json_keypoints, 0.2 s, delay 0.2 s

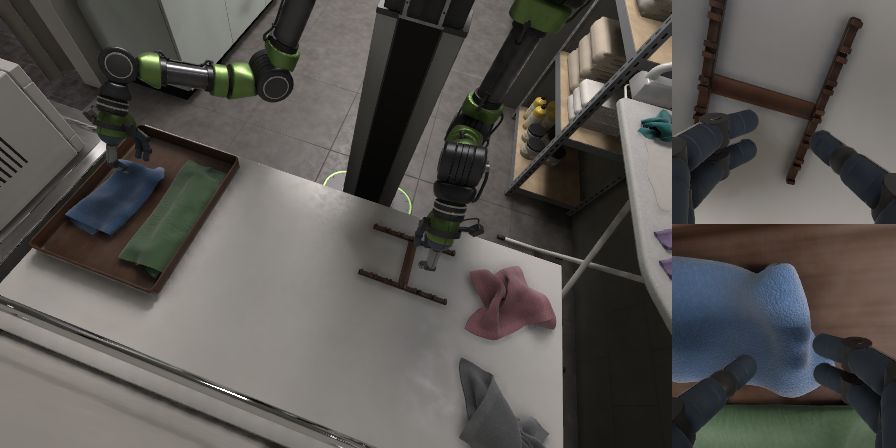R 491 -582 920, 13 0 -99, -99 -1 -13, 39, tips 0 -28 145, 12 28 146, -12 28 146. L 490 179 964, 4 1 -100, 98 21 4, 36, tips 0 27 145, 12 -26 146, -12 -26 146. Base. Camera 862 32 1628, -48 -8 -87, -32 94 9
{"right": {"points": [476.2, -582.7, 1039.5, 520.5, -582.3, 924.2, 462.2, -582.7, 916.7], "thumb": [0.0, -27.8, 145.2], "index": [11.5, 28.2, 146.4], "middle": [-11.5, 28.0, 146.3]}, "left": {"points": [485.2, 178.0, 1083.9, 517.0, 185.3, 965.1, 462.3, 173.6, 962.9], "thumb": [0.0, 26.8, 145.1], "index": [11.5, -26.1, 146.5], "middle": [-11.5, -26.4, 146.4]}, "base": [0.0, 0.0, 0.000]}

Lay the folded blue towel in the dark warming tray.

{"right": {"points": [522.1, -594.6, 1053.4, 585.0, -593.8, 948.6, 541.8, -594.1, 932.8], "thumb": [0.0, -18.9, 144.4], "index": [11.5, 19.7, 145.8], "middle": [-11.5, 20.1, 145.7]}, "left": {"points": [485.5, 178.2, 1083.6, 517.4, 185.5, 964.8, 462.4, 173.6, 962.6], "thumb": [0.0, 27.1, 145.6], "index": [11.5, -26.4, 146.4], "middle": [-11.5, -26.2, 146.4]}, "base": [0.1, 0.1, 0.000]}
